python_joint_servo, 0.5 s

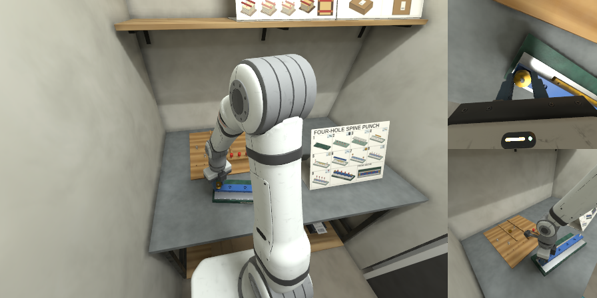R joints -13 18 130 0 33 169, 440 85 79, 0 0 -100, 41 -91 0, 31. Torso joints 434. Base. Camera 6 136 692, 73 -13 -67, -17 -98 0
arm.servo_j([-0.222, 0.310, 2.262, -0.001, 0.571, 2.944])
arm.gripper.move(0.031)
torso.move(0.434)
base.move(0.000, 0.000, 0.000)

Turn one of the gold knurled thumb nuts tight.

arm.servo_j([-0.222, 0.311, 2.262, -0.001, 0.571, 2.927])
arm.gripper.move(0.041)
